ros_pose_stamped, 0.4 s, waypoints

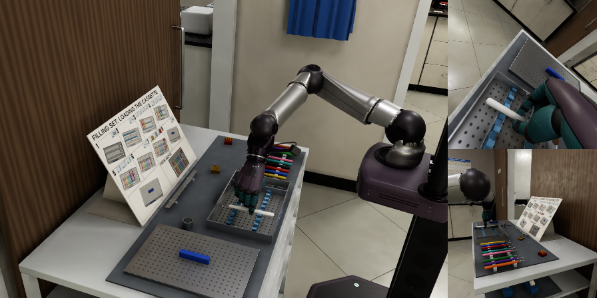R 394 373 917, 0 0 -100, -14 99 0, 0, tips 15 36 124, 16 57 126, 6 46 63, -10 43 56, -22 42 51. Base. Camera 58 1297 1646, 38 -79 -48, -89 -45 5
pose: {position: {x: 0.3940, y: 0.3732, z: 0.9167}, orientation: {x: -0.070, y: 0.998, z: -0.002, w: 0.002}}
gripper: {position: 0.0000}
thumb: {thumb_x: 0.0149, thumb_y: 0.0364, thumb_z: 0.1244}
index: {index_x: 0.0159, index_y: 0.0570, index_z: 0.1260}
middle: {middle_x: 0.0064, middle_y: 0.0456, middle_z: 0.0627}
ring: {ring_x: -0.0099, ring_y: 0.0433, ring_z: 0.0556}
little: {little_x: -0.0218, little_y: 0.0419, little_z: 0.0510}
base: {forward: 0.0000, left: 0.0000, turn_left: 0.000}

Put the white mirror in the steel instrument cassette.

pose: {position: {x: 0.3944, y: 0.3732, z: 0.9153}, orientation: {x: -0.070, y: 0.998, z: 0.000, w: 0.003}}
thumb: {thumb_x: 0.0160, thumb_y: 0.0490, thumb_z: 0.1205}
index: {index_x: 0.0177, index_y: 0.0447, index_z: 0.1216}
middle: {middle_x: 0.0063, middle_y: 0.0452, middle_z: 0.0629}
ring: {ring_x: -0.0100, ring_y: 0.0435, ring_z: 0.0553}
little: {little_x: -0.0213, little_y: 0.0415, little_z: 0.0516}
base: {forward: 0.0000, left: 0.0001, turn_left: 0.000}
